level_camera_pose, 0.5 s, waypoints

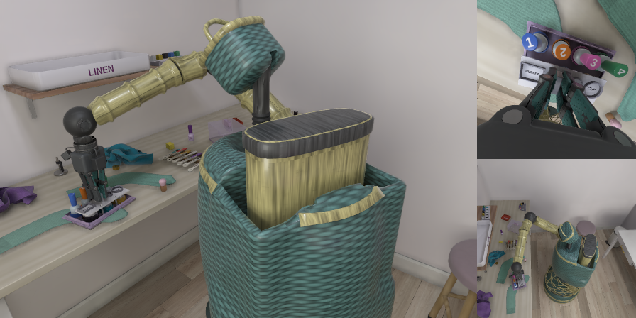R -458 524 931, 0 100 0, 47 0 88, 11. Base. Camera 597, -2 42 91, 100 4 0
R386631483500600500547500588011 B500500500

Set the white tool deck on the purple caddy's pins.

R385632483500600500547500588007
